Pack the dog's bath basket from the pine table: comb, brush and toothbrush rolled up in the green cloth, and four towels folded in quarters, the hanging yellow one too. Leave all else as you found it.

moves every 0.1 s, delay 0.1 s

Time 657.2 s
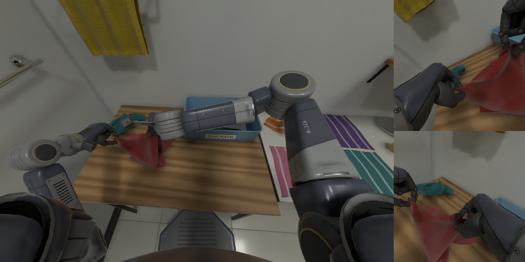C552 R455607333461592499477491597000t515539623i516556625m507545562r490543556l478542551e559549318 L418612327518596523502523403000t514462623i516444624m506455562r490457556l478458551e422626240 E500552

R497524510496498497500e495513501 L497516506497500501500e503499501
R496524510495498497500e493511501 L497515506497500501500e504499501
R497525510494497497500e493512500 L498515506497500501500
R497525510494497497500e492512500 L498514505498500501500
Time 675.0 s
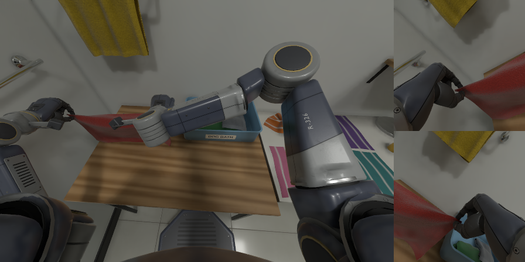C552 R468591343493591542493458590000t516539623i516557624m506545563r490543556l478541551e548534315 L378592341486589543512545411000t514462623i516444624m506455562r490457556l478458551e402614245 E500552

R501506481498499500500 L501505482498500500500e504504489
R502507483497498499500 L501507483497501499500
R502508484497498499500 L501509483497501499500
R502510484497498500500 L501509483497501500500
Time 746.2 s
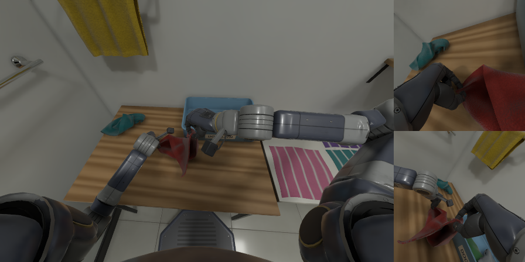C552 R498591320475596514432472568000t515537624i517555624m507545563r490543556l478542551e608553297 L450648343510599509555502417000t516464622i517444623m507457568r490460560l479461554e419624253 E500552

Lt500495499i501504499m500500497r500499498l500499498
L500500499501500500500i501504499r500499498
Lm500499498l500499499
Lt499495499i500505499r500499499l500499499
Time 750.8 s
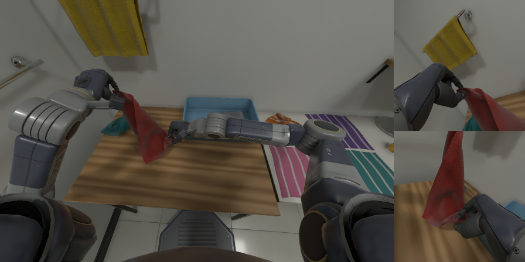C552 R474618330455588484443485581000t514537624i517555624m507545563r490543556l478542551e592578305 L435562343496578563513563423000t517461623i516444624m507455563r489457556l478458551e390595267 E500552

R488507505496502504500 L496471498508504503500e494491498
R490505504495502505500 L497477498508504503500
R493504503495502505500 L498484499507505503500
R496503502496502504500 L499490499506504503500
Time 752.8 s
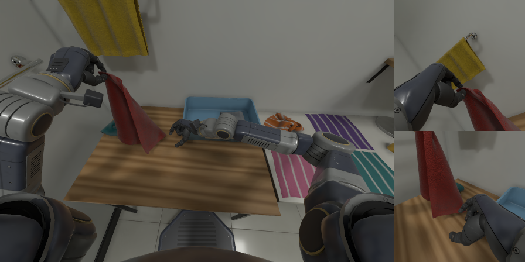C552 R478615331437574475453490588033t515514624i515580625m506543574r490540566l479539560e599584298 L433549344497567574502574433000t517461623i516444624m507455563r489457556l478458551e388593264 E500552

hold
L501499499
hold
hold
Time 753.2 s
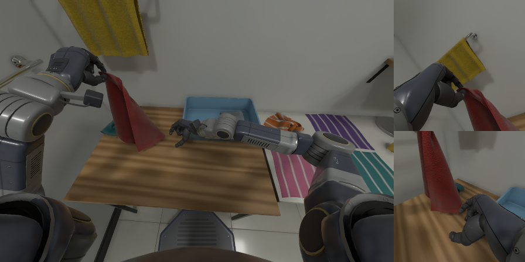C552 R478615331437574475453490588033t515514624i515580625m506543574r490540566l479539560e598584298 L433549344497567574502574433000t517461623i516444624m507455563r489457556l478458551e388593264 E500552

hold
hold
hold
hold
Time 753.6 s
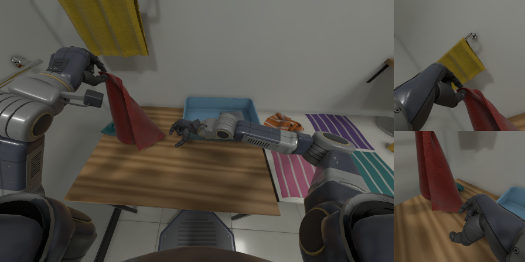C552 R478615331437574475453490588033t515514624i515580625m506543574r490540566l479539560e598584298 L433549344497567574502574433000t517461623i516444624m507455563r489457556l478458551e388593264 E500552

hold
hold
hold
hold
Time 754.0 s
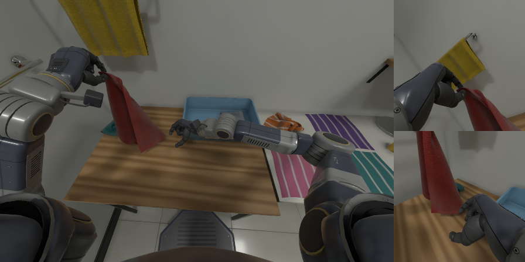C552 R478615331437574475453490588033t515514624i515580625m506543574r490540566l479539560e598584298 L433549344497567574502574433000t517461623i516444624m507455563r489457556l478458551e388593264 E500552

hold
hold
hold
hold
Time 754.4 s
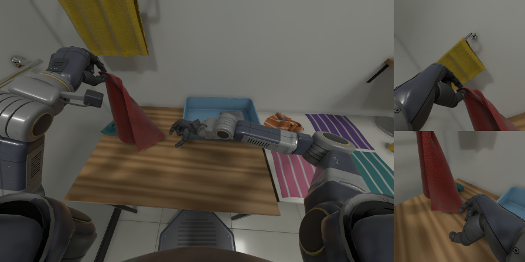C552 R478615331437574475453490588033t515514624i515580625m506543574r490540566l479539560e598584298 L433549344497567574502574433000t517461623i516444624m507455563r489457556l478458551e388593264 E500552

hold
hold
hold
hold
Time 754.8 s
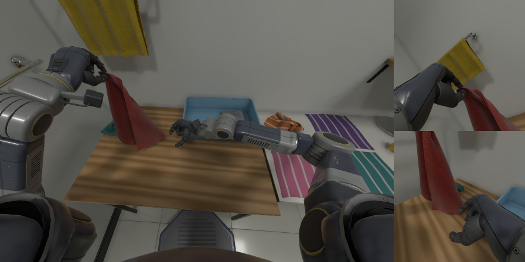C552 R478615331437574475453490588033t515514624i515580625m506543574r490540566l479539560e598584298 L433549344497567574502574433000t517461623i516444624m507455563r489457556l478458551e388593264 E500552

hold
hold
hold
hold
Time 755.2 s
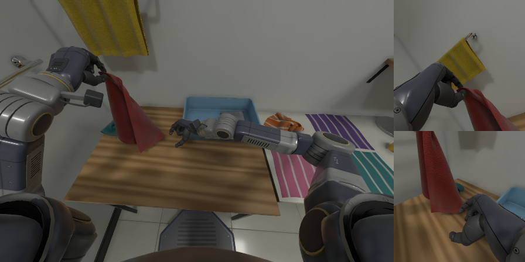C552 R478615331437574475453490588033t515514624i515580625m506543574r490540566l479539560e598584298 L433549344497567574502574433000t517461623i516444624m507455563r489457556l478458551e388593264 E500552

hold
hold
hold
hold
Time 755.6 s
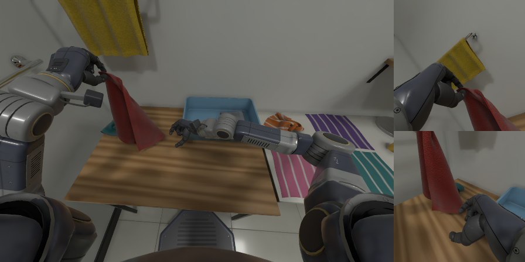C552 R478615331437574475453490588033t515514624i515580625m506543574r490540566l479539560e598584298 L433549344497567574502574433000t517461623i516444624m507455563r489457556l478458551e388593264 E500552

hold
hold
hold
hold
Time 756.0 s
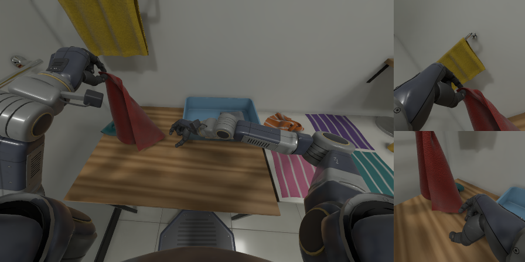C552 R478615331437574475453490588033t515514624i515580625m506543574r490540566l479539560e598584298 L433549344497567574502574433000t517461623i516444624m507455563r489457556l478458551e388593264 E500552

hold
hold
hold
hold
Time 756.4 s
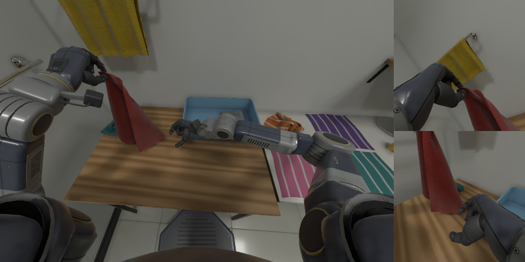C552 R478615331437574475453490588033t515514624i515580625m506543574r490540566l479539560e598584298 L433549344497567574502574433000t517461623i516444624m507455563r489457556l478458551e388593264 E500552

hold
hold
hold
hold
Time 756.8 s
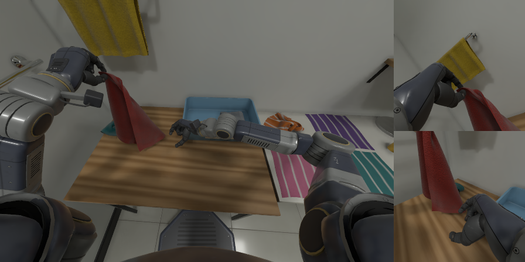C552 R478615331437574475453490588033t515514624i515580625m506543574r490540566l479539560e598584298 L433549344497567574502574433000t517461623i516444624m507455563r489457556l478458551e388593264 E500552

hold
hold
hold
hold
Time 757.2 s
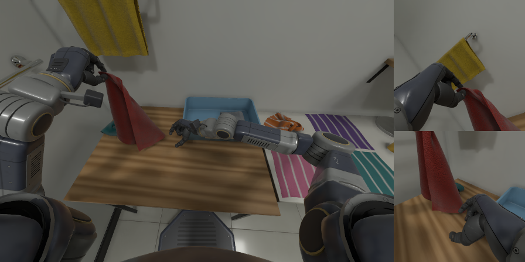C552 R478615331437574475453490588033t515514624i515580625m506543574r490540566l479539560e598584298 L433549344497567574502574433000t517461623i516444624m507455563r489457556l478458551e388593264 E500552

hold
hold
hold
hold
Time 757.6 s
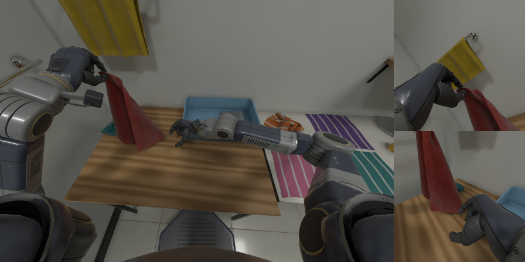C552 R478615331437574475453490588033t515514624i515580625m506543574r490540566l479539560e598584298 L433549344497567574502574433000t517461623i516444624m507455563r489457556l478458551e388593264 E500552

hold
hold
hold
hold
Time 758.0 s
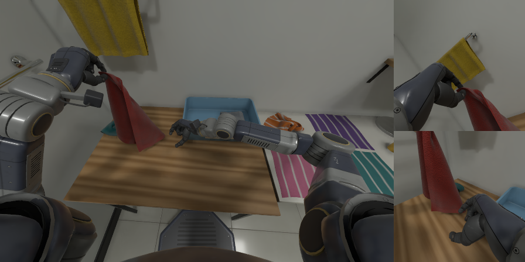C552 R478615331437574475453490588033t515514624i515580625m506543574r490540566l479539560e598584298 L433549344497567574502574433000t517461623i516444624m507455563r489457556l478458551e388593264 E500552

hold
hold
hold
hold
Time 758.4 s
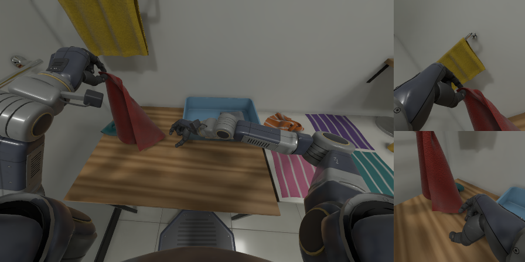C552 R478615331437574475453490588033t515514624i515580625m506543574r490540566l479539560e598584298 L433549344497567574502574433000t517461623i516444624m507455563r489457556l478458551e388593264 E500552

hold
hold
hold
hold
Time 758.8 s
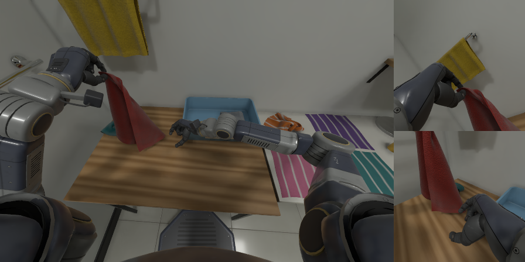C552 R478615331437574475453490588033t515514624i515580625m506543574r490540566l479539560e598584298 L433549344497567574502574433000t517461623i516444624m507455563r489457556l478458551e388593264 E500552

hold
hold
hold
hold
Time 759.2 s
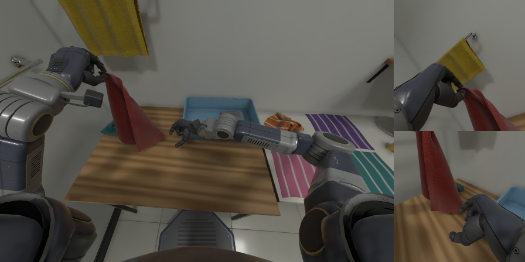C552 R478615331437574475453490588033t515514624i515580625m506543574r490540566l479539560e598584298 L433549344497567574502574433000t517461623i516444624m507455563r489457556l478458551e388593264 E500552

hold
hold
hold
hold
hold
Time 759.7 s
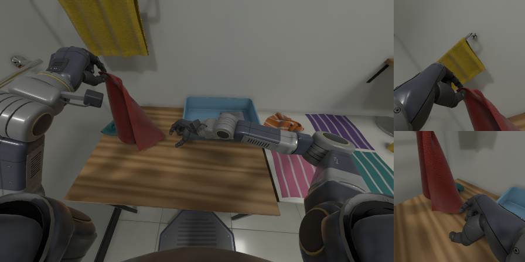C552 R478615331437574475453490588033t515514624i515580625m506543574r490540566l479539560e598584298 L433549344497567574502574433000t517461623i516444624m507455563r489457556l478458551e388593264 E500552

hold
hold
hold
hold
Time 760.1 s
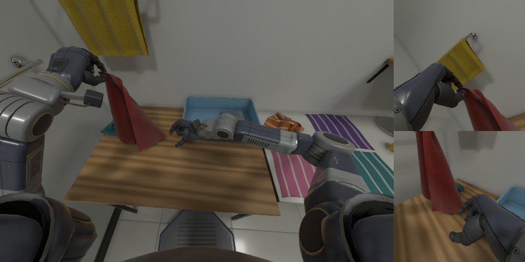C552 R478615331437574475453490588033t515514624i515580625m506543574r490540566l479539560e598584298 L433549344497567574502574433000t517461623i516444624m507455563r489457556l478458551e388593264 E500552

hold
hold
R500497495504496496500 L502497501500498500500
R499495492508492492500 L503494504500496500500
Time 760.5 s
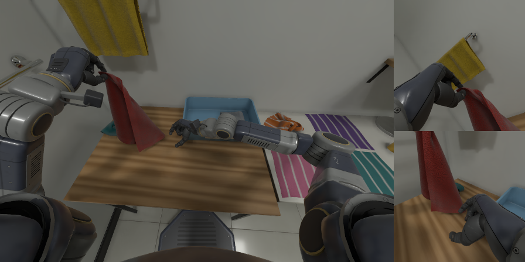C552 R478615331438574475452490587033t515514624i515580625m506543574r490540566l479539560e598584298 L433548344497567574502574433000t517461623i516444624m507455563r489457556l478458551e388593264 E500552

R498494491509491490500 L503493505500495500500
R498495491509491489500e493475514 L503493504500494500500
R498495491509490489500e491473514 L503494504501494500500
R498496491509490489500i500499500e490475513 L503494504501494500500
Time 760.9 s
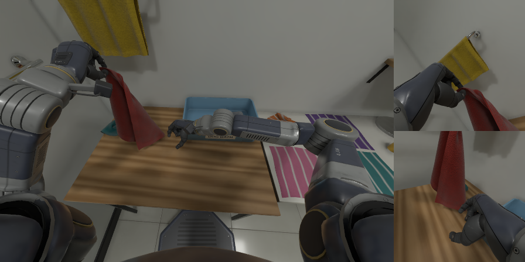C552 R478613327454586478439487578033t515514624i515580625m506543574r490540566l479539560e596575304 L433546346491567574508574433000t517461623i516444624m507455563r489457556l478458551e387587270 E500552

R498497492509491490500e487477512 L504495504500495500500
R497497494509491490500e487479511 L504495503500495500500
R497498495509491489500t500501500 L504496503500494500500
R497498496509491490500t500502500i500499500 L504496503500494500500
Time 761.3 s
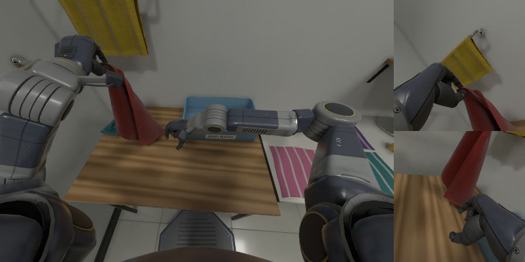C552 R477612325471595485426488567033t515513624i515580625m506543574r490540566l479539560e591565309 L434544348486567573513574434000t517461623i516444624m507455563r489457556l478458551e388582277 E500552

R496499497510492491500t500501500 L505497503500495500500
R496500497512494491500 L505497503500495500500
R495502497514495492500 L505497503500494500500
R493502498514495493500t500501500i500499500 L506498502499494500500
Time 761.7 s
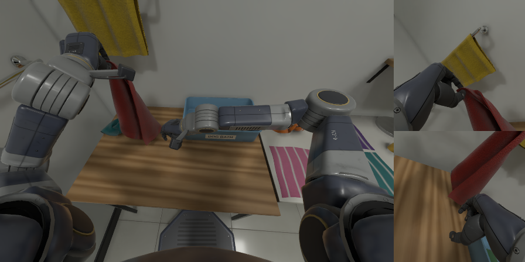C552 R476613324486599499418489556032t515515624i515579625m506543574r490540566l479539560e584558313 L436543350480567571519574436000t517461623i516444624m507455563r489457556l478458551e390577283 E500552

R491502499513495492500e479489508 L507498503499494500500
R491504499513495492500e475489507 L507498503500494500500
R490505499514495492500 L506498503500494500500
R490505499514495492500i500499500 L506498503499494500500
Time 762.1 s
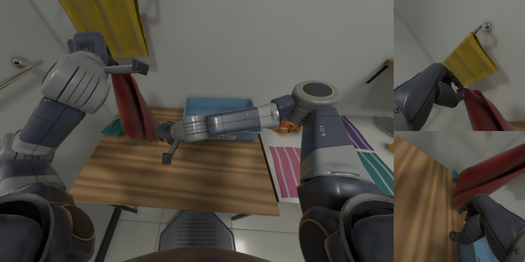C552 R472615325497598519413489547030t515515624i515578625m506543574r490540566l479539560e575554316 L438543352473568569525574437000t516461623i516444624m507455563r489457556l478458551e394572290 E500552

R490504500513496493500t500501500 L507497502499495500500
R490505500513496493500 L507498502500495500500
R490504499514495492500 L507499502500494500500
R492504499514495492500t500501500i500499500e474494501 L506499502500494500500e509488510
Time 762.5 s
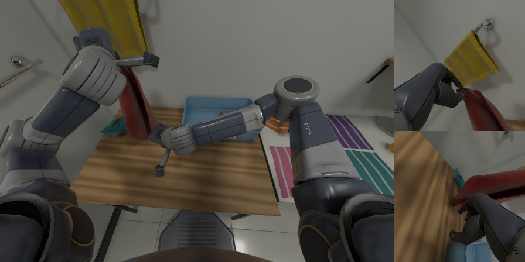C552 R468616326507592539408490539029t515516624i515577625m506543574r490540566l479539560e564552318 L440542353468568566530573439000t516461623i516444624m507455563r489457556l478458551e398568296 E500552

R493504499513495492500e475494500 L505498501500494500500
R494503499513495492500e477496500 L506497501499495500500e505486508
R496503498513495492500t500501500e479497499 L508496501500497500500e494456496
R498502497513495493500e482497499 L504499500500495500500e485430483
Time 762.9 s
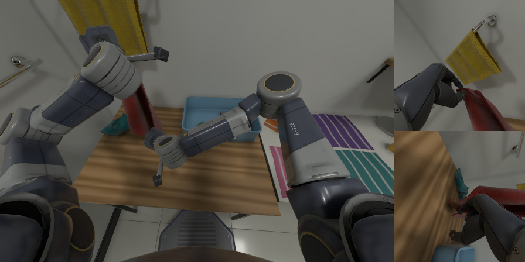C552 R465618327514581557405495530028t515516624i515577626m506543574r490540566l479539560e553550318 L443542355463569562535572441000t516461623i516444624m507455563r489457556l478458551e402562300 E500552

R499501497508497496500 L498501497499495500500e491448484
hold
hold
R501499501500500500500
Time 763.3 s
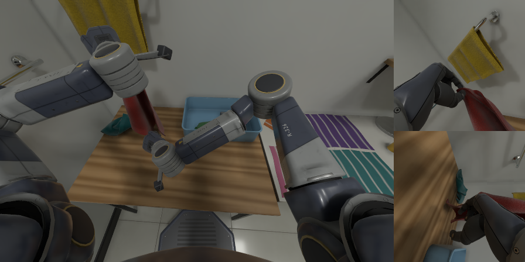C552 R464618327516574565404497526028t515517624i515577626m506543574r490540566l479539560e547549318 L442542354460569560538572442000t516461623i516444624m507455563r489457556l478458551e398542295 E500552

R501499500
hold
hold
hold
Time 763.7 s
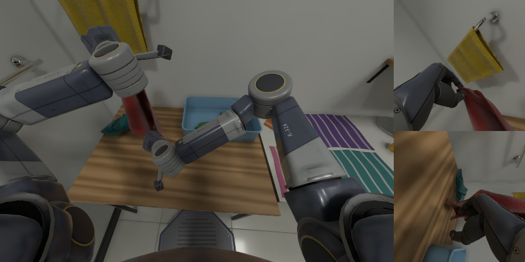C552 R464618327516574565403497526028t515517624i515577626m506543574r490540566l479539560e547549318 L442542354460569560538572442000t516461623i516444624m507455563r489457556l478458551e398542295 E500552

hold
R502500499
hold
hold
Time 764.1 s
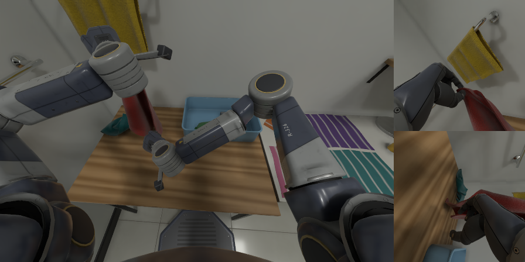C552 R464618327516574565404497526028t515517624i515577626m506543574r490540566l479539560e547549318 L442542354460569560538572442000t516461623i516444624m507455563r489457556l478458551e398542295 E500552

R501500499
hold
hold
hold
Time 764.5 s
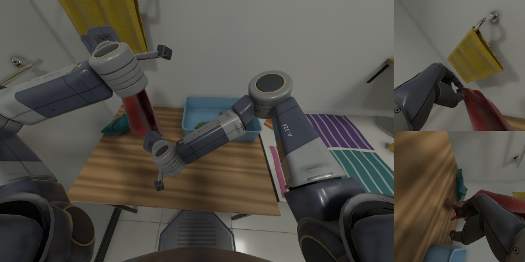C552 R464618327516574565404497526028t515517624i515577626m506543574r490540566l479539560e548549318 L442542354460569560538572442000t516461623i516444624m507455563r489457556l478458551e398542295 E500552

hold
hold
hold
hold
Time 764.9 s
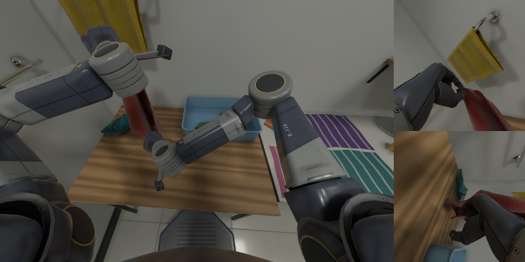C552 R464618327516574565404497526028t515517624i515577626m506543574r490540566l479539560e548549318 L442542354460569560538572442000t516461623i516444624m507455563r489457556l478458551e398542295 E500552

hold
hold
hold
hold
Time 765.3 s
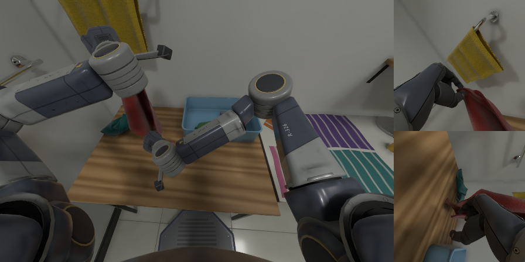C552 R464618327516574565404497526028t515517624i515577626m506543574r490540566l479539560e548549318 L442542354460569560538572442000t516461623i516444624m507455563r489457556l478458551e398542295 E500552

hold
hold
hold
hold
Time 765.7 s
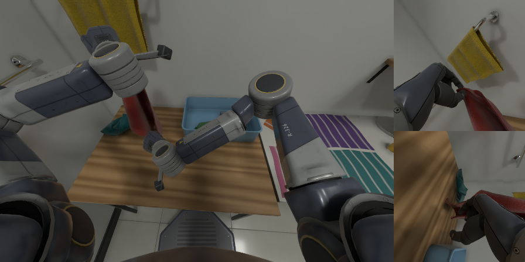C552 R464618327516574565404497526028t515517624i515577626m506543574r490540566l479539560e548549318 L442542354460569560538572442000t516461623i516444624m507455563r489457556l478458551e398542295 E500552

hold
hold
hold
hold
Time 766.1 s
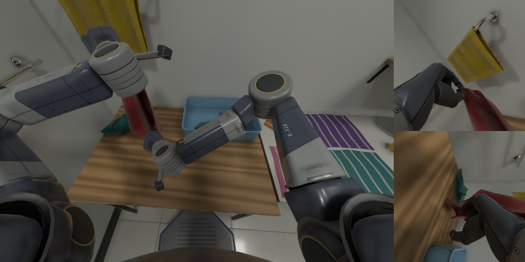C552 R464618327516574565404497526028t515517624i515577626m506543574r490540566l479539560e548549318 L442542354460569560538572442000t516461623i516444624m507455563r489457556l478458551e398542295 E500552

hold
hold
hold
R500503499503496499500
